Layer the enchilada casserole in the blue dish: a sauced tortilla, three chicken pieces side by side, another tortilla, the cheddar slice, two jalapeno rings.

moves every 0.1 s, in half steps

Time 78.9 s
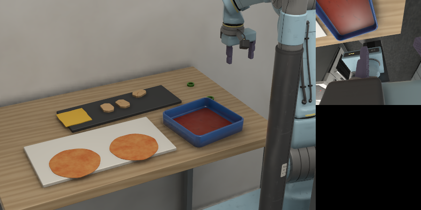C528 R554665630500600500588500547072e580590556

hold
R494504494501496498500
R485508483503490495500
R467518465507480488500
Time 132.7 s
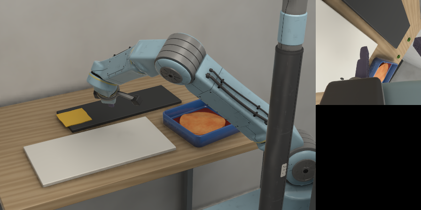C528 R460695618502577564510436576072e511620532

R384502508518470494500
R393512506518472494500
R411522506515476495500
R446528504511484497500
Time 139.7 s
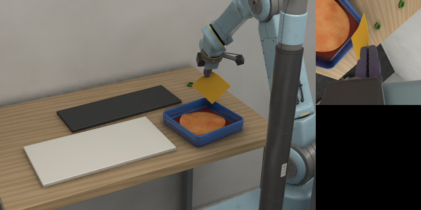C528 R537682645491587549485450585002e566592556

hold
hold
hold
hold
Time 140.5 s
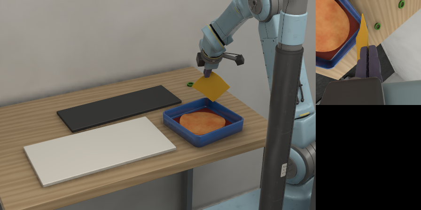C528 R537682645491587549485450585002e566592556

R495530492
R492544483
R489550472
R490552463
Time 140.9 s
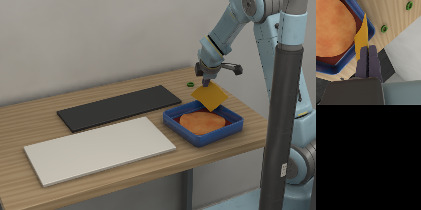C528 R536691641491587549485450585002e562593558

R488548459
R488546455
R487542452
R486540451
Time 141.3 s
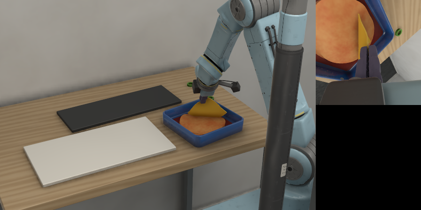C528 R533701631491586549485450585002e555595556

R486542451
R486542454
R488540455
R489534460
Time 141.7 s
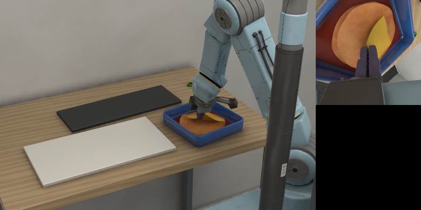C528 R530709622491586549485450585002e544598552

R492524471
R496514483
hold
hold
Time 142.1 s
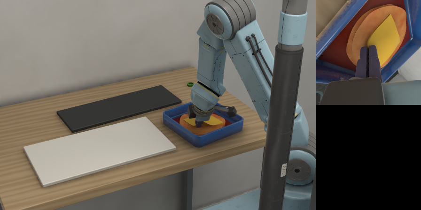C528 R529714617491586550485450585002e540599550

hold
R500500500500500500536
hold
hold
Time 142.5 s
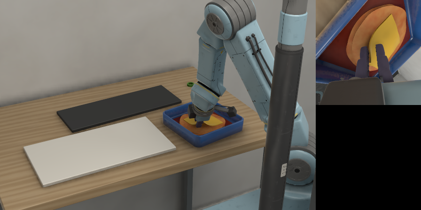C528 R529714617491586550485450585019e540599550

hold
hold
hold
R500494496
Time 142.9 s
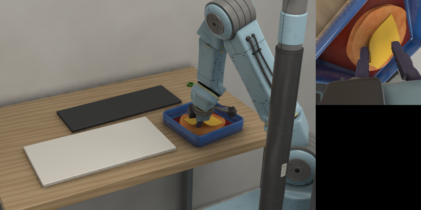C528 R529714617491586549485450585038e541599550

R502482485
R505468477
R504454474
R506454490496500500500
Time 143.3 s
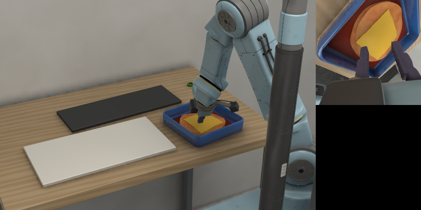C528 R530706612491587549484450585038e546595543

R509466515492498497500
R512482538490498496500
R510492544489498498500e524500545
R510498544489498498500
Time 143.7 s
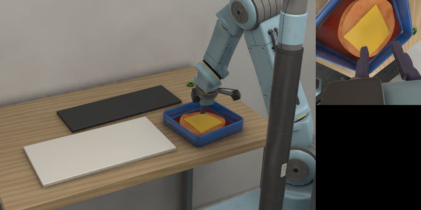C528 R532702620492590542483457589038e555593548

R510500544489498498500
R511500547489498498500
R517502567483496497500e496518559
R523502592478496493500e486530576
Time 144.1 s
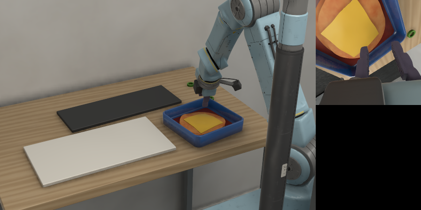C528 R535702633494595532480468592038e556595559

R523504606475494494500e488538591
R527502611474494496500
R527502611474494496500
R527504609474496496500
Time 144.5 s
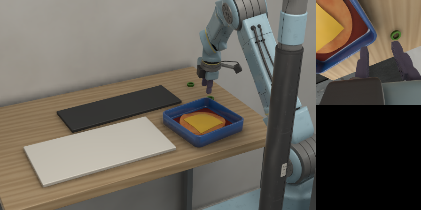C528 R541703657498599513475487596038e554605580

R524514597477496495500
R521526584480496497500
R512532552487498499500
R505534522
